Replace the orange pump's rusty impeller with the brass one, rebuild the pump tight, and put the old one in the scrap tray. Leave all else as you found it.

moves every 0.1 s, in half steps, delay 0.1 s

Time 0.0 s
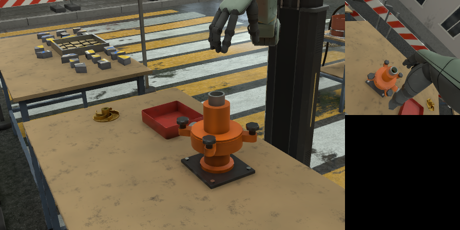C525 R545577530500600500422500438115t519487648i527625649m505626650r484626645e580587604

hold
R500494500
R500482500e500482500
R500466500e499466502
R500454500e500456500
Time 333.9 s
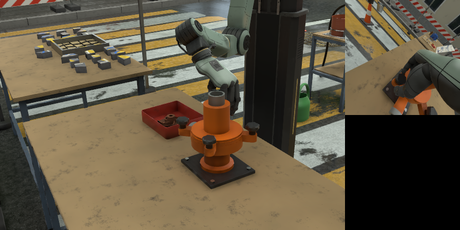C525 R534631539500600500570500429025t520525648i520587650m508552589r487548580e555600625

Rt499510500i500495500
Rt500501500i500497500
Rt501515496i502483495m500500498r500500498
Rt503529490i505469489m500500496r500500496
Rt504536487i507463485
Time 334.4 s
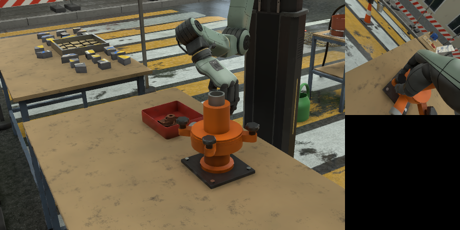C525 R534631539500600500570500429019t520529648i520582650m508552588r487548579e555600625

R500498500500510500500i506464486m500500496r500500496
R500498500500524500500t504537487i507463486m500500496r500500497
R500498500500536500500m500500496r500500497
R504498502500542500500m500500496r500501497
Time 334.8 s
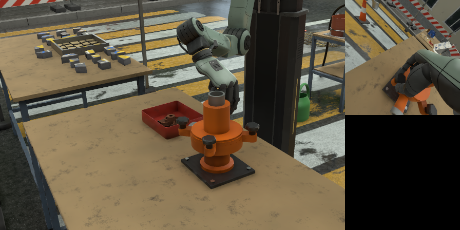C525 R534631538500600501561501421017t517530648i524581650m508552583r487548574e558601628

R498498499497546501500
R496498498498550499500t510537487m500500496r500501497
R496498498500550500500
R496498498499548502500t512537487m500501497r500501497
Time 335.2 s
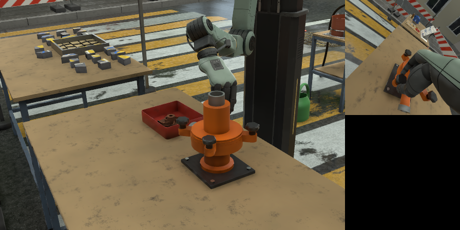C525 R535631539501600501530500405018t514530648i520581650m508552579r487550570e564603635

R496498500499538502500
R496498500499526502500t514537487i506465487m500502498r500501498
R498500499500500500500
Rt516536488i503466487r499501499
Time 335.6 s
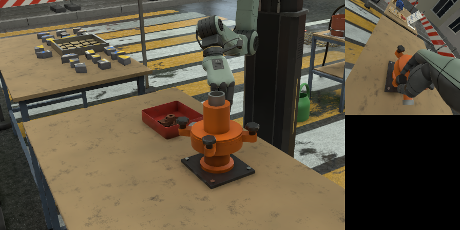C525 R535631538500600501509501400018t514530648i527580650m508554576r487551568e566604638

Rt512536487i497466485
hold
Rt514536487i502466486
R506500501
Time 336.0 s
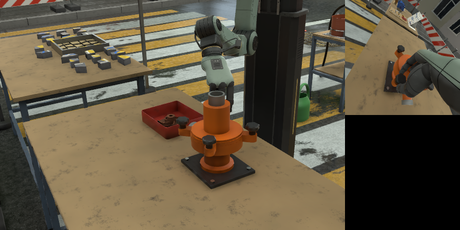C525 R534631538500600500512500401018t516530648i528580650m508555575r486552567e565604637

R508500502501506498500t513535487
R510500503500518500500t513535488
R513500502500530500500
R511500501500538500500t515534488
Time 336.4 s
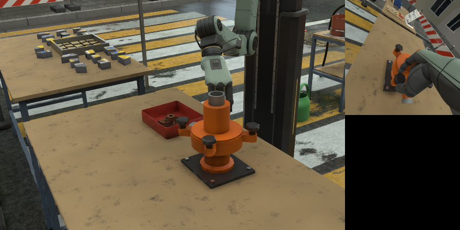C525 R534631538500600500502500400018t516530648i532579650m508555575r486552567e567605639

R509500500500544500500t519534488
R509500500500546500500t521533488
R506500501500538500500
R501500498500488500500
